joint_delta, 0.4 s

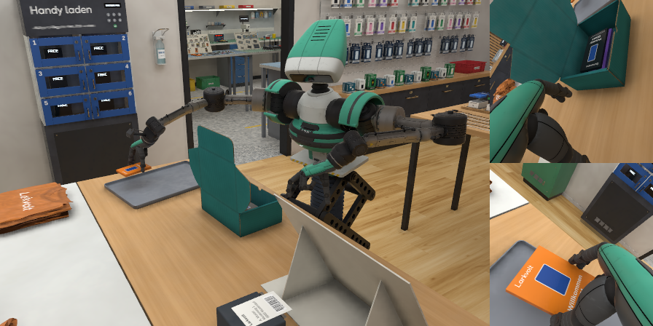R joints 103 52 -106 65 58 -82 109, 626 -501 87, 15 -2 -99, 4 -100 3, 80, tips 15 1 125, 23 97 127, 6 96 125, -10 42 56, -21 40 52. L joints 61 97 -52 125 113 -47 -39, 430 278 150, 18 -3 -98, -53 84 -12, 96, tips 15 12 123, 23 -106 124, 6 -106 125, -10 -40 66, -21 -39 60. Torso joints 223. Base. Camera 1337 1035 706, -61 -71 -35, -76 65 -2

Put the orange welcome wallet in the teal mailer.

R509538499571488489515485t499532497i499490502m500480498r500501499l500501499 L500502500502501501500500t500500500i500500500m500500500r500500500l500500500 B500500500
